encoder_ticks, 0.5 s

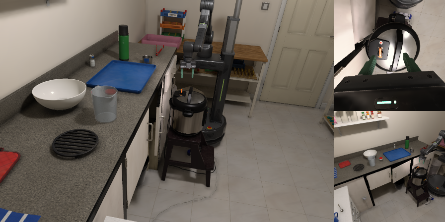R joints -81 53 73 4 55 159, 200 559 931, -6 0 -100, -98 -17 6, 70. Torso joints 530. Base. Camera 205 2341 1640, 6 -86 -50, -99 -11 6
1124,2651,2876,2092,2671,3860,70,530,0,0,2048

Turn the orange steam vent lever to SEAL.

1083,2569,2926,2048,2696,3779,80,530,0,0,2048
